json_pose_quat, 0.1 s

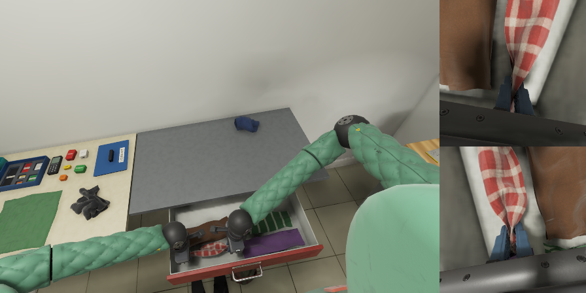R 435 96 669, -4 24 -97, 99 -10 -6, 11. L 456 267 667, -7 -5 -100, -99 12 7, 7. Base. Camera 145 148 1645, 64 -13 -75, -28 -96 -7
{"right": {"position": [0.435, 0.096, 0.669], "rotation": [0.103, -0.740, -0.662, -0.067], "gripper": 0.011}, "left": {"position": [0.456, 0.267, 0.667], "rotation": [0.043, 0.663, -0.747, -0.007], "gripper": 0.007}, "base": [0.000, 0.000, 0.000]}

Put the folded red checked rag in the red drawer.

{"right": {"position": [0.435, 0.095, 0.657], "rotation": [0.103, -0.740, -0.661, -0.066], "gripper": 0.009}, "left": {"position": [0.456, 0.267, 0.656], "rotation": [0.042, 0.662, -0.748, -0.007], "gripper": 0.006}}
